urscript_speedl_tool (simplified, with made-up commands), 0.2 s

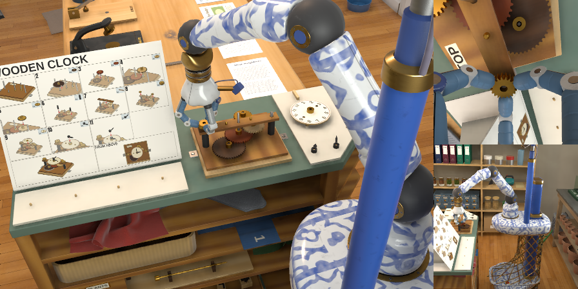R -68 790 985, 1 100 1, -56 1 -83, 23, tips 0 -22 132, 16 9 132, -16 9 132. Base. Camera 1788, -3 65 76, 100 5 0

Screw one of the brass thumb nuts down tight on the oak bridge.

speedl(in_tool([-0.006, -0.001, 0.000, -0.01, -0.01, 2.24]), a=5)
rq_move(239)
set_thumb([0.000, 0.000, 0.000])
set_index([0.000, 0.000, 0.000])
set_middle([0.000, 0.000, 0.000])
set_base([0.000, 0.000, 0.00])
